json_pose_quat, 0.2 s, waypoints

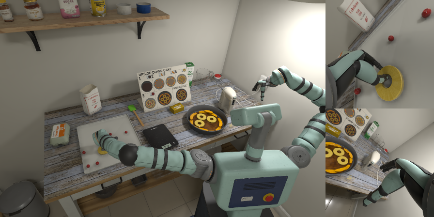R 470 -197 342, 0 0 -100, 100 0 0, 81, tips 13 -10 103, 18 89 104, 3 90 105. L 410 729 17, 0 0 -100, -88 -48 0, 7, tips 13 -25 104, 13 -53 105, 5 -36 57. Base. Camera -413 461 964, 78 -9 -62, -9 -100 4
{"right": {"position": [0.470, -0.197, 0.342], "rotation": [0.001, -0.707, -0.707, 0.002], "gripper": 0.081, "thumb": [0.013, -0.010, 0.103], "index": [0.018, 0.089, 0.104], "middle": [0.003, 0.090, 0.105]}, "left": {"position": [0.410, 0.729, 0.017], "rotation": [0.001, 0.859, -0.512, 0.001], "gripper": 0.007, "thumb": [0.013, -0.025, 0.104], "index": [0.013, -0.053, 0.105], "middle": [0.005, -0.036, 0.057]}, "base": [0.000, 0.000, 0.000]}

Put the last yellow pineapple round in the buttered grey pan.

{"left": {"position": [0.411, 0.729, 0.030], "gripper": 0.000, "thumb": [0.014, -0.035, 0.101], "index": [0.014, -0.044, 0.102], "middle": [0.005, -0.036, 0.054]}}
